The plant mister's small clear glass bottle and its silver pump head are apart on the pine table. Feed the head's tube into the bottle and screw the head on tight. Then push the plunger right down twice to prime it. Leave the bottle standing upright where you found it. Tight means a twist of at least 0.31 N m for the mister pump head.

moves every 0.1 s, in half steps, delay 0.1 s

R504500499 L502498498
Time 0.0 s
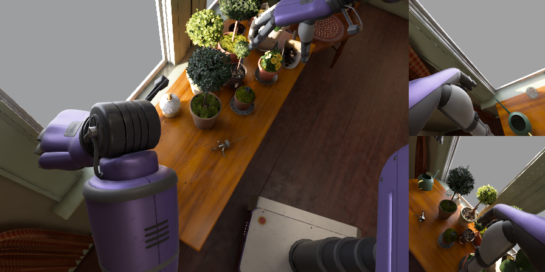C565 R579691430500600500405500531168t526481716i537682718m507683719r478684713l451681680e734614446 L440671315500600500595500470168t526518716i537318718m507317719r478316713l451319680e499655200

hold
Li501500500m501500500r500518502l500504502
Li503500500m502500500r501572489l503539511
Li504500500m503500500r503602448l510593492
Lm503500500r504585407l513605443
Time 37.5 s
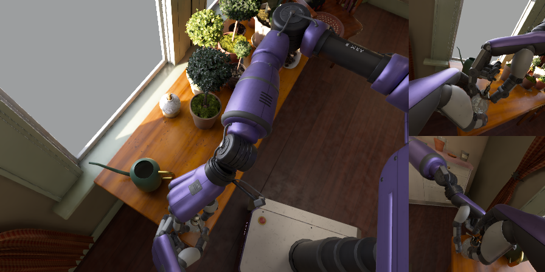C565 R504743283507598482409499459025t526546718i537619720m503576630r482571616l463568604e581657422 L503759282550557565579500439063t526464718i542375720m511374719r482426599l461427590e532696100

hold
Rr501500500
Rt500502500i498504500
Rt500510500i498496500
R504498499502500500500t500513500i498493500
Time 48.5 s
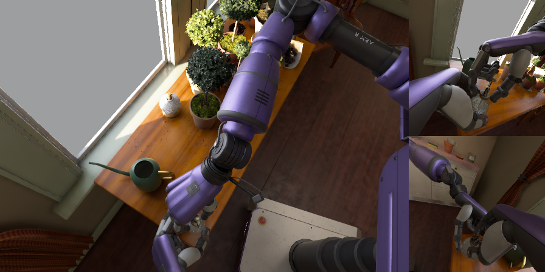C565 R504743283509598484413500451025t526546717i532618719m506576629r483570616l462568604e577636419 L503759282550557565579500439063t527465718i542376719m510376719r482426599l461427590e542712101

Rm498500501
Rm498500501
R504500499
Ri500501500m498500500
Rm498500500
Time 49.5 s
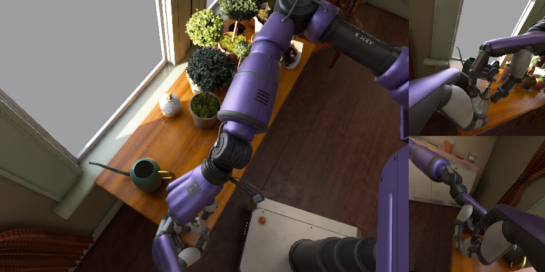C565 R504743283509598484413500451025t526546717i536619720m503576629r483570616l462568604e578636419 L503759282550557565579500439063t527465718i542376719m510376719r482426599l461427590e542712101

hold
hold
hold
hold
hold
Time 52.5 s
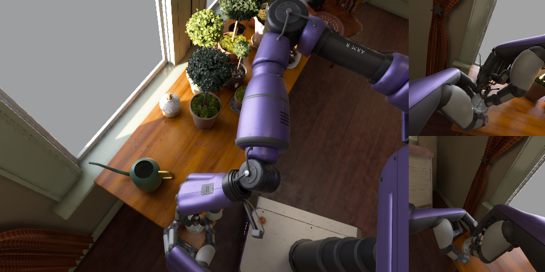C565 R504743283496598479401499513010t525555716i533605719m510576612r483572600l462572590e572645411 L504758282514558580598500483063t527465718i542376719m511375719r482426599l461427590e570736103

R506500499505542497500 L508502500502466500500
R508500500505544497500t505526492i501473490m501502498r499503499e464512435 L508500500502466500500
R509500498507544497500e465514433 L508500500500466500500
R509500498507540497500e469516434 L506500499500466500500
R509500498507538495500t503526492r500501499e472516437 L506500499500468500500
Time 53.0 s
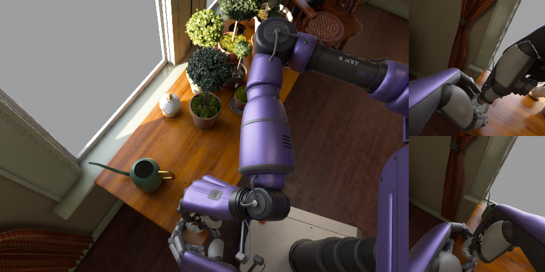C565 R504743283488598481416500554011t527555717i529606719m511579609r482575598l461574589e563649396 L505758282488558581599500515063t526465718i542377719m511376719r482426599l461427590e596757121

R509500498505532495500e479516446 L504502501500472498500
R507500497505526495500t501526492i503472490 L500500500500478498500
R508500500505522497500 L500502498500482500500
R508500500505520497500 L500500498500482500500e518516549
R508500500503520495500 L501500496500482500500
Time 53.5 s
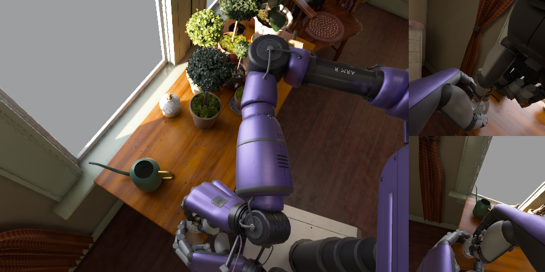C565 R504743283484598486434500575011t523555717i529605719m511579609r482575598l461574589e558654383 L505758282471557577593500536063t525466718i542378719m511376719r482426599l461427590e614766139

R508500500503522495500 L501502496500482500500e503512546
R508500500505522495500 L500500498500480500500e491510543
R508500500505522495500e491500465 L498500498498480500500e489508545
R508500500505520495500e489482467 L498500498498482500500e485506542
R510500502505518495500e490480471 L498500498498486500500e479506534
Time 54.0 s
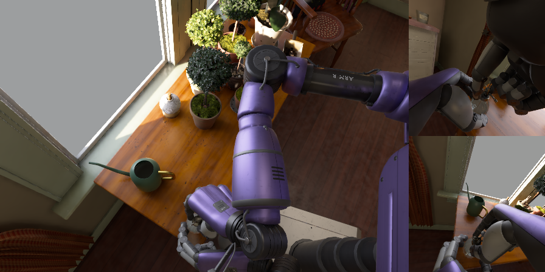C565 R504743283481597489449500586012t520554717i530604719m511579609r482575598l461574589e555656376 L506758282460557572587500549063t525466718i542377719m511376719r482426599l461427590e619768148

R510500500504512493500e492488478 L497500495498488500500e478506528
R508500500504506491500t504528492
hold
R510500502 L493500496
hold
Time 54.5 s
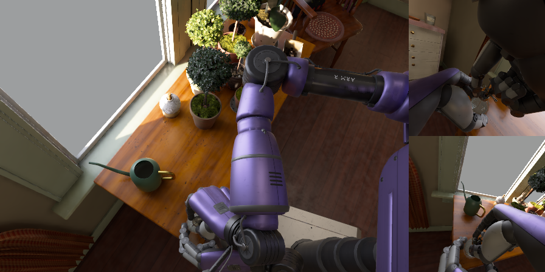C565 R504743283480597490455500589011t523553717i530603718m511579609r482575598l461574589e554653372 L506758282456557569584499554063t525466718i542378719m511377719r482426599l461427590e618769151

hold
hold
hold
hold
hold
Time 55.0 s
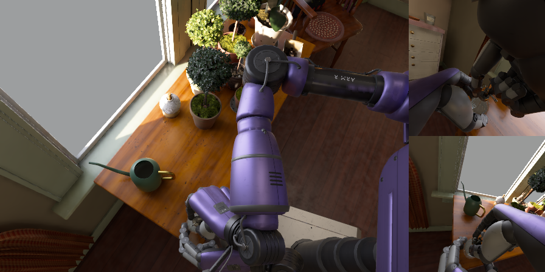C565 R504743283480597490455500589012t523553717i530603718m511579609r482575598l461574589e554653372 L506758282456557570584499554063t525466718i542378719m511377719r482426599l461427590e618769151

hold
Rt503528491
hold
hold
hold
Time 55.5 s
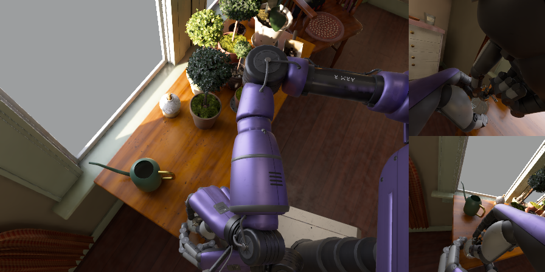C565 R504743283480597490455500590012t522553717i530603718m511579609r482575598l461574589e554653372 L506758282456557569584499554063t525466718i542378719m511377719r482426599l461427590e618769151

hold
hold
hold
Rt502528491
hold
